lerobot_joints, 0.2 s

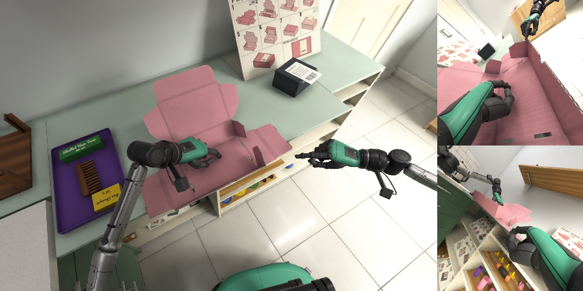R joints 12 67 -24 109 146 -33 -91, 467 -172 869, 32 58 -75, 36 66 66, 0, tips 33 78 94, 29 110 122, 6 40 64, -10 38 59, -22 37 54. L joints 43 48 -27 105 80 -74 -29, 513 178 905, 4 -7 -100, -48 87 -8, 0, tips 33 -78 94, 29 -110 121, 6 -40 64, -10 -37 59, -22 -38 54. Torso joints 225. Base. Camera 207 172 1464, 55 -9 -83, -21 -98 -3
{"right_j1.pos": 11.8, "right_j2.pos": 67.0, "right_j3.pos": -24.3, "right_j4.pos": 109.2, "right_j5.pos": 145.8, "right_j6.pos": -33.4, "right_j7.pos": -91.2, "right_grip.pos": 0, "right_thumb_x.pos": 32.9, "right_thumb_y.pos": 77.8, "right_thumb_z.pos": 94.5, "right_index_x.pos": 28.9, "right_index_y.pos": 109.9, "right_index_z.pos": 121.7, "right_middle_x.pos": 5.7, "right_middle_y.pos": 40.2, "right_middle_z.pos": 64.3, "right_ring_x.pos": -9.6, "right_ring_y.pos": 38.1, "right_ring_z.pos": 59.1, "right_little_x.pos": -22.1, "right_little_y.pos": 37.3, "right_little_z.pos": 54.2, "left_j1.pos": 42.9, "left_j2.pos": 48.4, "left_j3.pos": -27.2, "left_j4.pos": 104.9, "left_j5.pos": 79.6, "left_j6.pos": -74.2, "left_j7.pos": -29.1, "left_grip.pos": 0, "left_thumb_x.pos": 33.0, "left_thumb_y.pos": -78.4, "left_thumb_z.pos": 93.9, "left_index_x.pos": 28.8, "left_index_y.pos": -110.0, "left_index_z.pos": 121.3, "left_middle_x.pos": 5.6, "left_middle_y.pos": -40.3, "left_middle_z.pos": 64.0, "left_ring_x.pos": -9.8, "left_ring_y.pos": -37.4, "left_ring_z.pos": 58.9, "left_little_x.pos": -22.2, "left_little_y.pos": -37.8, "left_little_z.pos": 54.0, "t1.pos": 224.8, "forward.pos": 0.0, "left.pos": 0.0, "turn_left.pos": 0.0}

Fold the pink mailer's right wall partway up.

{"right_j1.pos": 11.0, "right_j2.pos": 57.0, "right_j3.pos": -22.4, "right_j4.pos": 102.8, "right_j5.pos": 141.0, "right_j6.pos": -37.0, "right_j7.pos": -93.5, "right_grip.pos": 0, "right_thumb_x.pos": 32.9, "right_thumb_y.pos": 77.8, "right_thumb_z.pos": 94.4, "right_index_x.pos": 29.0, "right_index_y.pos": 110.2, "right_index_z.pos": 121.3, "right_middle_x.pos": 5.5, "right_middle_y.pos": 40.5, "right_middle_z.pos": 64.5, "right_ring_x.pos": -9.6, "right_ring_y.pos": 38.1, "right_ring_z.pos": 59.0, "right_little_x.pos": -22.2, "right_little_y.pos": 37.9, "right_little_z.pos": 54.9, "left_j1.pos": 43.9, "left_j2.pos": 48.0, "left_j3.pos": -29.6, "left_j4.pos": 103.8, "left_j5.pos": 77.4, "left_j6.pos": -76.3, "left_j7.pos": -29.4, "left_grip.pos": 0, "left_thumb_x.pos": 33.1, "left_thumb_y.pos": -78.4, "left_thumb_z.pos": 94.0, "left_index_x.pos": 27.3, "left_index_y.pos": -80.6, "left_index_z.pos": 126.4, "left_middle_x.pos": 5.7, "left_middle_y.pos": -40.6, "left_middle_z.pos": 64.2, "left_ring_x.pos": -9.8, "left_ring_y.pos": -37.2, "left_ring_z.pos": 59.1, "left_little_x.pos": -22.1, "left_little_y.pos": -37.8, "left_little_z.pos": 54.0, "t1.pos": 225.0, "forward.pos": -0.1, "left.pos": -0.1, "turn_left.pos": 0.0}
